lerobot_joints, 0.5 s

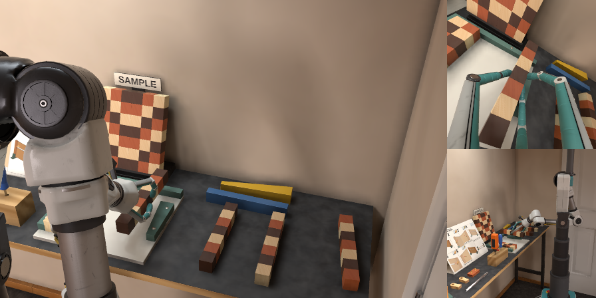R joints -25 10 -23 124 -37 -60 138, 441 -220 87, 74 -21 -64, -27 -96 1, 30, tips 0 -31 201, 13 10 200, -13 10 200. Torso joints 490. Base. Camera -566 -448 878, 85 2 -53, 4 -100 2
{"j1.pos": -25.3, "j2.pos": 9.5, "j3.pos": -23.0, "j4.pos": 124.1, "j5.pos": -37.3, "j6.pos": -59.8, "j7.pos": 137.8, "grip.pos": 17, "thumb_x.pos": 0.0, "thumb_y.pos": -31.3, "thumb_z.pos": 200.8, "index_x.pos": 13.3, "index_y.pos": 9.7, "index_z.pos": 199.5, "middle_x.pos": -13.5, "middle_y.pos": 9.7, "middle_z.pos": 200.3, "t1.pos": 490.4, "forward.pos": 0.0, "left.pos": 0.0, "turn_left.pos": 0.0}

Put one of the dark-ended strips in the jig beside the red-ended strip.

{"j1.pos": -20.5, "j2.pos": -0.2, "j3.pos": -31.9, "j4.pos": 115.8, "j5.pos": -47.3, "j6.pos": -61.7, "j7.pos": 139.7, "grip.pos": 9, "thumb_x.pos": 0.0, "thumb_y.pos": -9.2, "thumb_z.pos": 195.5, "index_x.pos": 10.9, "index_y.pos": -6.4, "index_z.pos": 196.0, "middle_x.pos": -10.4, "middle_y.pos": -6.3, "middle_z.pos": 197.0, "t1.pos": 490.4, "forward.pos": 0.0, "left.pos": 0.0, "turn_left.pos": 0.0}
